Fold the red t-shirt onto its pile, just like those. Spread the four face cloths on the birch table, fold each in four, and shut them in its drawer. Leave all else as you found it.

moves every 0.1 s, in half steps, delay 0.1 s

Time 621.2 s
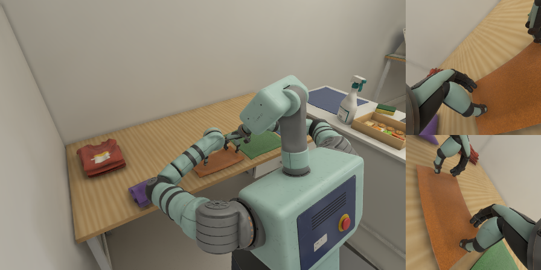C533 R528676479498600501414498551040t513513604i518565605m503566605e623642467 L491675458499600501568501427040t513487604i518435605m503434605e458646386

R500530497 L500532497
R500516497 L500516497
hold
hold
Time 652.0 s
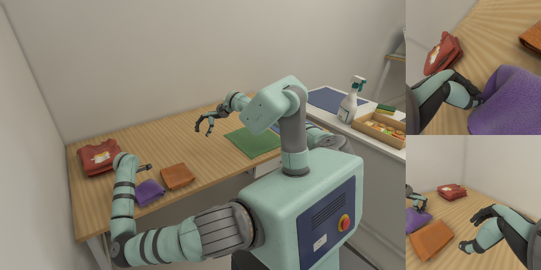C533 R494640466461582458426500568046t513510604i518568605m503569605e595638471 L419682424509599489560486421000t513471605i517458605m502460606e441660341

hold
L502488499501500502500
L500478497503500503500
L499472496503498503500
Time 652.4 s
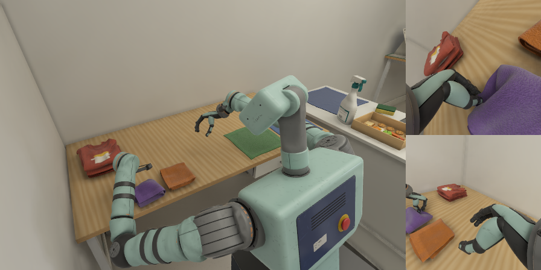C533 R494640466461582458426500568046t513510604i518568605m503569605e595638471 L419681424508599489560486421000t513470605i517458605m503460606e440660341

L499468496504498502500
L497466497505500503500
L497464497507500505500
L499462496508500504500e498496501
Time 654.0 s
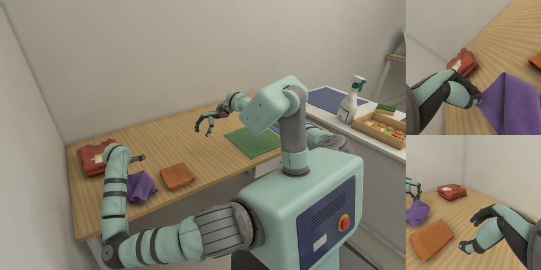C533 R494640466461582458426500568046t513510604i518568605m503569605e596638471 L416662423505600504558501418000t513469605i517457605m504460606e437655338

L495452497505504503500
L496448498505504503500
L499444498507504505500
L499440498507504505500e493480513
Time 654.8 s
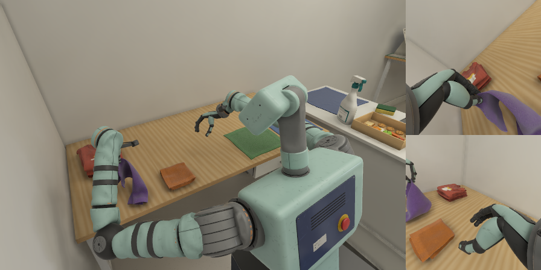C533 R494640466461582458426500568046t513510604i518568605m503569605e596638471 L414639422499599514553512416000t513469605i517457605m504460606e434644339

L513422503510504510500
L519418505512504511500
L525418505512504511500
L532422508512504511500e499470527
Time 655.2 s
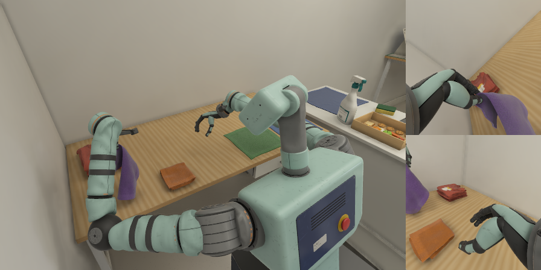C533 R494640467461582458426500568046t513510604i518568605m503569605e596638471 L416622423493597522549522416000t513469605i517457605m504460606e432637342

L534430511510504512500e501474530
L536444512509502511500e501478527
L538458513508502509500e503484523
L541470513506504508500e505490525
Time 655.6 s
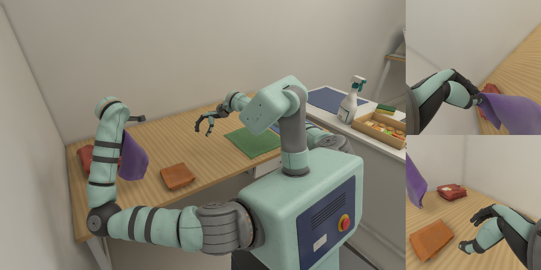C533 R494640467461582458426500568046t513510604i518568605m503569605e595638471 L422608426485595529544533416000t513469605i517457606m504460606e432630346

L544476516505504506500
L549480519504504505500
L554482523504504505500
L557484523502504506500
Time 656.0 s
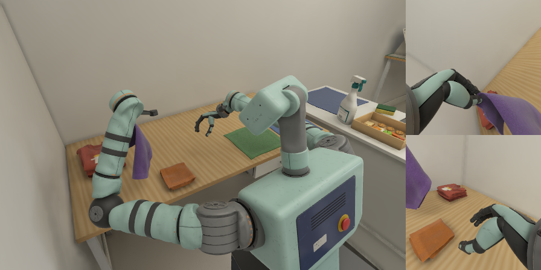C533 R494640467461582458426500568046t513510604i518568605m503569605e596638471 L432603430481593533540538417000t513469605i517457606m504460606e432626351

L559486525502504506500
L559488525504504505500e514496543
L559490525503504503500
L556492524503502503500
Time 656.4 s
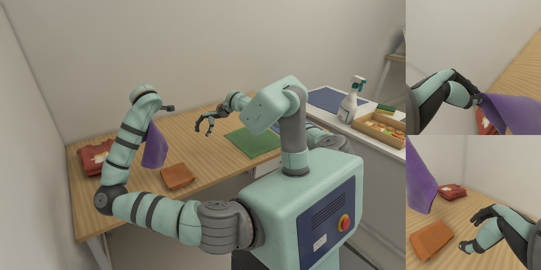C533 R494640467461582458426500568046t513510604i518568605m503569605e596638471 L444600436478591535536541416000t513469605i517457606m504460606e434623358

L552494522501502504500
L549494519500504503500
L541496516
L525496508
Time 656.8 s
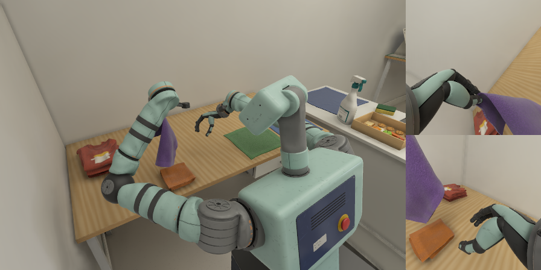C533 R494640467461582458426500568046t513510604i518568605m503569605e595638471 L455599442476590536534542416000t513469605i517457606m504460606e437620365

hold
hold
hold
hold
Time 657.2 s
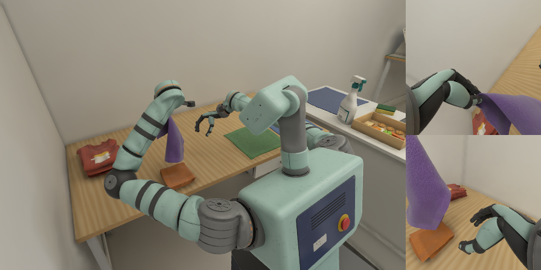C533 R494640467461582458426500568046t513510604i518568605m503569605e595638471 L458599443476590536533542416000t513469605i517457606m504460606e438619367

E499499
E493486
E483466
E476452
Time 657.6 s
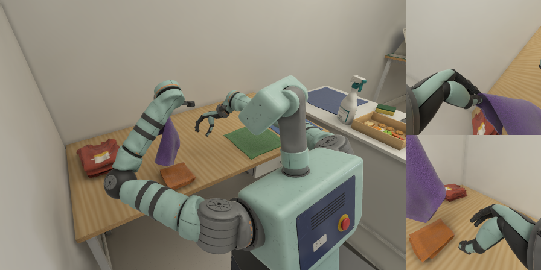C533 R494640467461582458426500568046t513510604i518568605m503569605e596638471 L458599443477590536533542416000t513469605i517457606m504460606e438619367

E478456
hold
hold
hold
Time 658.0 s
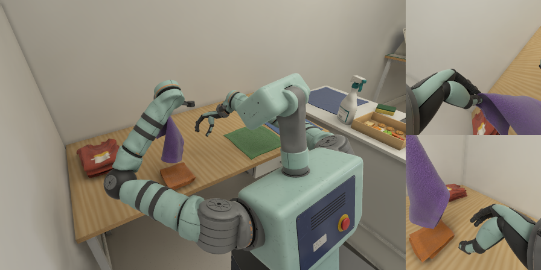C533 R494640467461582458426500568046t513510604i518568605m503569605e596638471 L458599443477590536533542416000t513469605i517457606m504460606e438619367

hold
hold
hold
hold
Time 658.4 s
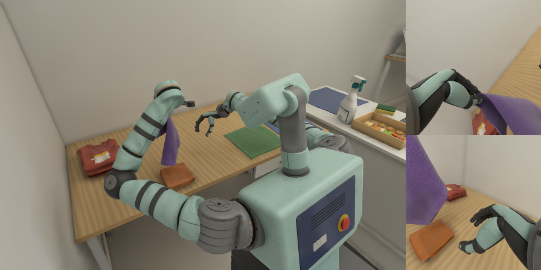C533 R494640467461582458426500568046t513510604i518568605m503569605e596638471 L458599443477590536533542416000t513469605i517457606m504460606e438619367

hold
hold
hold
hold
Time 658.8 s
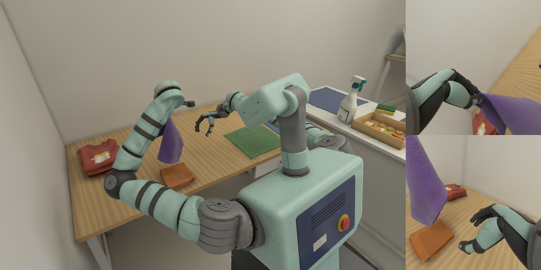C533 R494640467461582458426500568046t513510604i518568605m503569605e596638471 L458599443477590536533542416000t513469605i517457606m504460606e438619367

hold
hold
hold
hold
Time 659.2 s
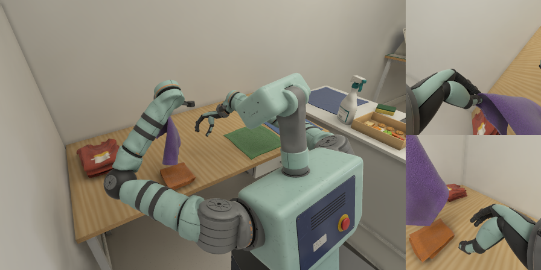C533 R494640467461582458426500568046t513510604i518568605m503569605e596638471 L458599443477590536533542416000t513469605i517457606m504460606e438619367

hold
hold
hold
hold
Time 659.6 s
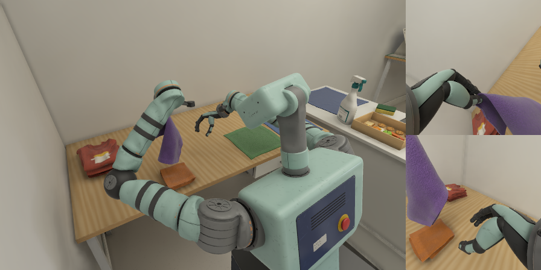C533 R494640467461582458426500568046t513510604i518568605m503569605e596638471 L458599443477590536533542416000t513469605i517457606m504460606e438619367

hold
hold
hold
hold
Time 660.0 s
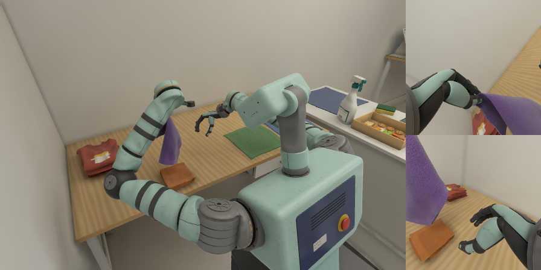C533 R494640467461582458426500568046t513510604i518568605m503569605e596638471 L458599443477590536533542416000t513469605i517457606m504460606e438619367

hold
hold
hold
hold
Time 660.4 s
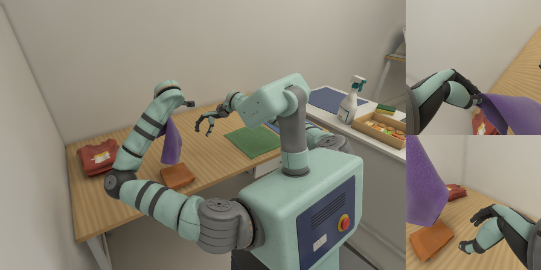C533 R494640467461582458426500568046t513510604i518568605m503569605e596638471 L458599443477590536533542416000t513469605i517457606m504460606e438619367

hold
hold
hold
hold
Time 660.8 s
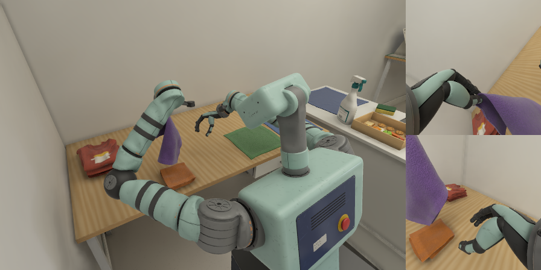C533 R494640467461582458426500568046t513510604i518568605m503569605e596638471 L458599443477590536533542416000t513469605i517457606m504460606e438619367

hold
hold
hold
hold
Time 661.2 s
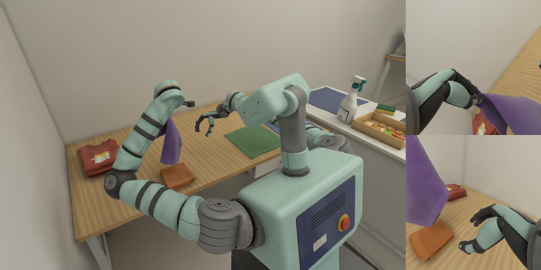C533 R494640467461582458426500568046t513510604i518568605m503569605e596638471 L458599443477590536533542416000t513469605i517457606m504460606e438619367

hold
hold
hold
hold
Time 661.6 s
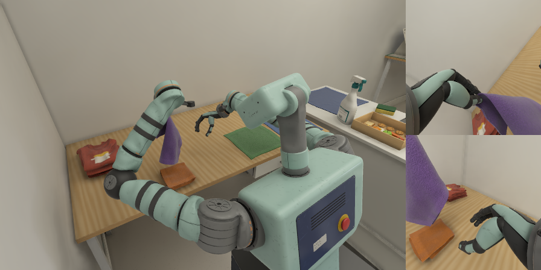C533 R494640467461582458426500568046t513510604i518568605m503569605e596638471 L458599443477590536533542416000t513469605i517457606m504460606e438619367

hold
hold
hold
hold
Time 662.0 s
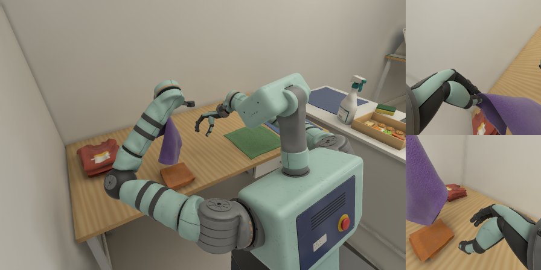C533 R494640467461582458426500568046t513510604i518568605m503569605e596638471 L458599443477590536533542416000t513469605i517457606m504460606e438619367

hold
hold
hold
hold
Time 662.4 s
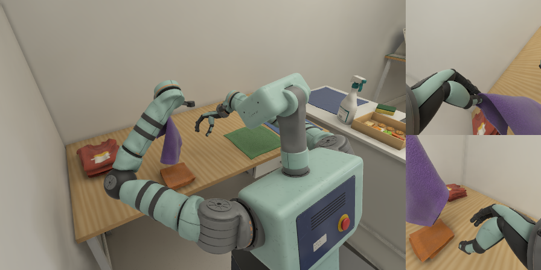C533 R494640467461582458426500568046t513510604i518568605m503569605e596638471 L458599443477590536533542416000t513469605i517457606m504460606e438619367

hold
hold
hold
hold
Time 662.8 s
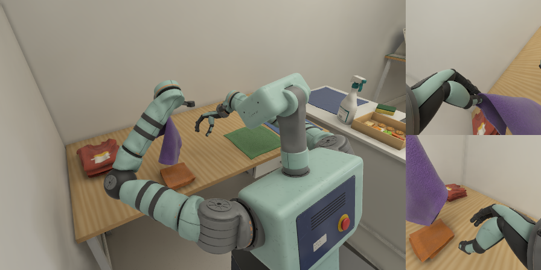C533 R494640467461582458426500568046t513510604i518568605m503569605e596638471 L458599443477590536533542416000t513469605i517457606m504460606e438619367

hold
hold
hold
hold
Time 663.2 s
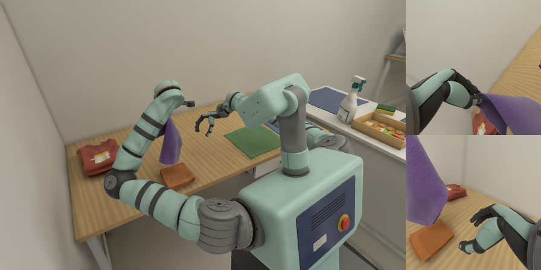C533 R494640467461582458426500568046t513510604i518568605m503569605e596638471 L458599443477590536533542416000t513469605i517457606m504460606e438619367

hold
hold
hold
hold
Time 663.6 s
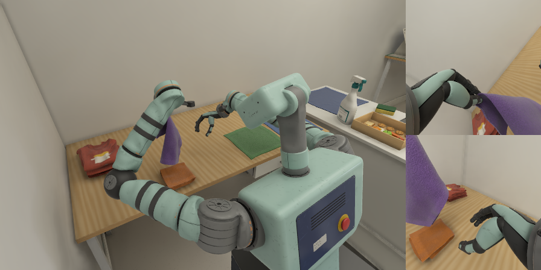C533 R494640467461582458426500568046t513510604i518568605m503569605e596638471 L458599443477590536533542416000t513469605i517457606m504460606e438619367

hold
hold
hold
hold
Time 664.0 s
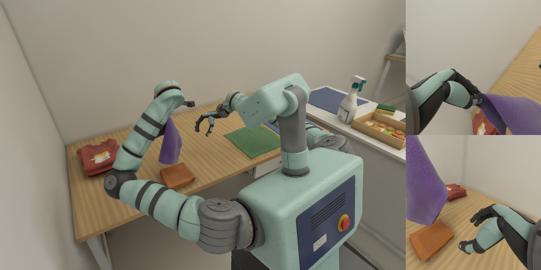C533 R494640467461582458426500568046t513510604i518568605m503569605e596638471 L458599443477590536533542416000t513469605i517457606m504460606e438619367

hold
hold
hold
hold
